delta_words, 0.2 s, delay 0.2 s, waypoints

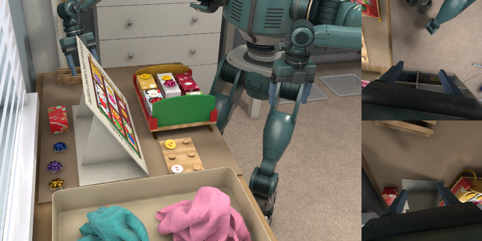R -312 700 1328, 26 91 -33, 80 0 60, 76. L 340 636 1056, 0 100 0, 99 0 14, 90. Base. Camera 817, 2 56 83, 100 -4 0

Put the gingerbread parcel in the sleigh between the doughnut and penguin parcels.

R left 52 down 12 near 39 tipnear 4 cw 7 tipright 2 L right 0 tipaway 0 B500500500
